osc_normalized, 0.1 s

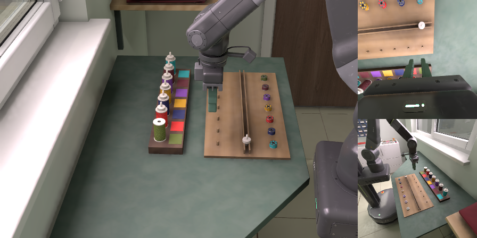R 433 -166 121, 0 0 -100, -11 99 0, 19. Camera 309 893 813, 16 -81 -57, -98 -18 -2

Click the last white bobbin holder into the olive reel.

[-0.136, 0.018, -0.054, 0.000, 0.000, 0.000, 0.66]
